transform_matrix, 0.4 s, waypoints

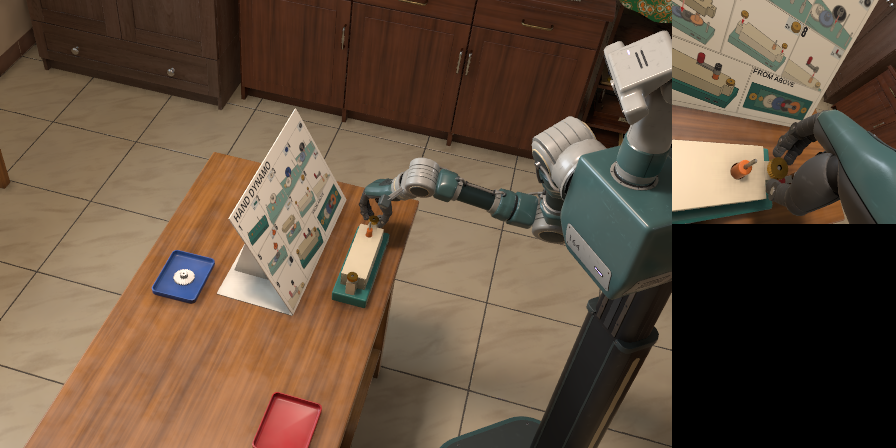R 258 -510 89, 2 0 -100, 38 -93 1, 25, tips 16 27 124, 24 67 126, 6 67 125, -10 41 59, -22 40 54. Base. Camera 969 752 1481, -31 -64 -70, -92 38 6
matrix: 0.925 0.379 0.015 0.258 0.379 -0.925 -0.001 -0.510 0.013 0.007 -1.000 0.089; gripper: 0.025; thumb: 0.016 0.027 0.124; index: 0.024 0.067 0.126; middle: 0.006 0.067 0.125; ring: -0.010 0.041 0.059; little: -0.022 0.040 0.054
base: 0.000 0.000 0.000

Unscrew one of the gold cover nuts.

matrix: 0.985 -0.174 0.006 0.260 -0.174 -0.985 -0.012 -0.510 0.008 0.011 -1.000 0.089; thumb: 0.015 0.027 0.124; index: 0.023 0.067 0.126; ring: -0.010 0.040 0.064; little: -0.021 0.040 0.058
